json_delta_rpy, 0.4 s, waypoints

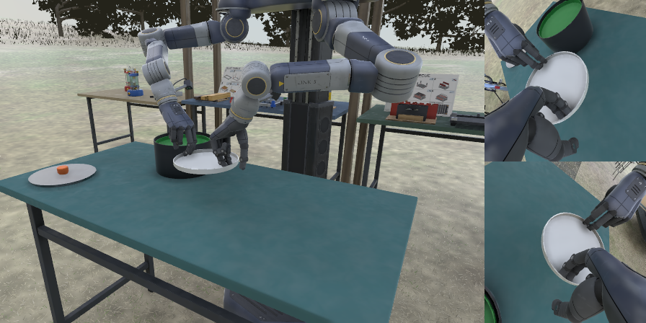R 424 -74 139, 2 -15 -99, -8 99 -15, 38, tips 15 21 125, 24 75 126, 6 74 126, -10 40 66, -21 39 60. L 405 147 140, -1 16 -99, -8 98 16, 38, tips 15 -22 124, 24 -75 126, 6 -75 126, -10 -40 66, -21 -39 60. Base. Camera 961 758 426, -65 -69 -32, -72 69 0

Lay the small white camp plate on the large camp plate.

{"right": {"position": {"x": -32.2, "y": -99.1, "z": 9.3}, "rotation": {"roll": -1.3, "pitch": 0.4, "yaw": 1.4}, "grip": 0.23, "thumb": {"thumb_x": 0.1, "thumb_y": 0.6, "thumb_z": 0.0}, "index": {"index_x": -2.1, "index_y": -15.2, "index_z": -4.1}, "middle": {"middle_x": -0.2, "middle_y": -13.2, "middle_z": -4.2}, "ring": {"ring_x": 0.1, "ring_y": 0.1, "ring_z": 0.6}, "little": {"little_x": 0.4, "little_y": 0.2, "little_z": 0.6}}, "left": {"position": {"x": -38.2, "y": -85.4, "z": 9.7}, "rotation": {"roll": 0.8, "pitch": -0.2, "yaw": 1.5}, "grip": 0.23, "thumb": {"thumb_x": 0.1, "thumb_y": -0.1, "thumb_z": 0.0}, "index": {"index_x": -2.0, "index_y": 14.5, "index_z": -3.3}, "middle": {"middle_x": -0.6, "middle_y": 13.9, "middle_z": -4.1}, "ring": {"ring_x": 0.0, "ring_y": 0.0, "ring_z": 0.6}, "little": {"little_x": 0.4, "little_y": 0.2, "little_z": -0.6}}}
